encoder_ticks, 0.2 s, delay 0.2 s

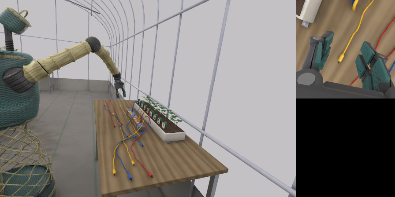R joints 126 6 28 79 -53 -61 -32, 899 -124 126, 12 -29 -95, -96 22 -19, 57. Torso joints 566. Base. Camera -38 -1442 498, 70 68 -23, 71 -69 10
3478,2121,2371,2949,1442,1359,1684,57,566,0,0,2048

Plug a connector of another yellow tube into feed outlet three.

3403,2163,2426,2873,1549,1362,1694,60,566,0,0,2048
